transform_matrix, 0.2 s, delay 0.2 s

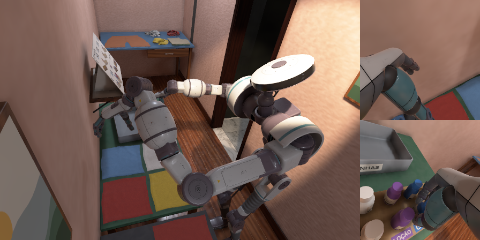R 441 -770 65, 0 0 -100, 67 -74 0, 25, tips 21 34 154, 30 79 155, 6 80 155. L 784 -101 446, 0 0 -100, -100 0 0, 119, tips 22 14 152, 30 -130 154, 6 -130 154. Base. Camera 758 682 1110, -26 -74 -62, -96 28 7
right matrix: 0.740 0.673 -0.001 0.441 0.673 -0.740 0.003 -0.770 0.001 -0.003 -1.000 0.065; gripper: 0.025; thumb: 0.021 0.034 0.154; index: 0.030 0.079 0.155; middle: 0.006 0.080 0.155
left matrix: -0.001 -1.000 -0.003 0.784 -1.000 0.001 -0.005 -0.101 0.005 0.003 -1.000 0.446; gripper: 0.119; thumb: 0.022 0.014 0.152; index: 0.030 -0.130 0.154; middle: 0.006 -0.130 0.154
base: 0.000 0.000 0.000

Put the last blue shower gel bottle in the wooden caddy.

right matrix: 0.739 0.674 -0.001 0.441 0.674 -0.739 0.005 -0.770 0.003 -0.004 -1.000 0.065; gripper: 0.028; thumb: 0.021 0.033 0.154; index: 0.031 0.081 0.155; middle: 0.006 0.082 0.155
left matrix: -0.001 -1.000 -0.003 0.784 -1.000 0.001 -0.005 -0.102 0.005 0.003 -1.000 0.446
